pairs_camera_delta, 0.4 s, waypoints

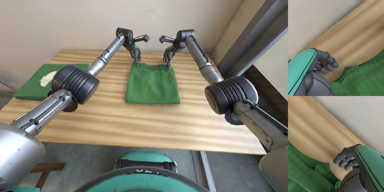R 154 -228 662, -9 67 74, -8 -74 67, 62, tips 15 8 124, 21 85 125, 4 85 125, -13 86 122, -27 88 109. L -44 -239 670, 9 68 73, -16 73 -66, 62, tips 15 -8 124, 21 -85 126, 4 -86 125, -13 -86 121, -27 -88 110. Base. Head 3 46. Camera 1248, -1 -57 -82

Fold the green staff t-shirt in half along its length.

R: position x=+0 y=+7 z=+13 rotation rx=-1.5 ry=+0.4 rz=+0.0 grip=+1 thumb thumb_x=+0 thumb_y=-1 thumb_z=+0 index index_x=+0 index_y=+0 index_z=+0 middle middle_x=+0 middle_y=+0 middle_z=+0 ring ring_x=+0 ring_y=+0 ring_z=+0 little little_x=+0 little_y=+0 little_z=+0 | L: position x=+0 y=+9 z=+12 rotation rx=-1.4 ry=-0.1 rz=+0.0 grip=+1 thumb thumb_x=+0 thumb_y=+0 thumb_z=+0 index index_x=+0 index_y=+0 index_z=+0 middle middle_x=+0 middle_y=+0 middle_z=+0 ring ring_x=+0 ring_y=+0 ring_z=+0 little little_x=+0 little_y=+0 little_z=+0
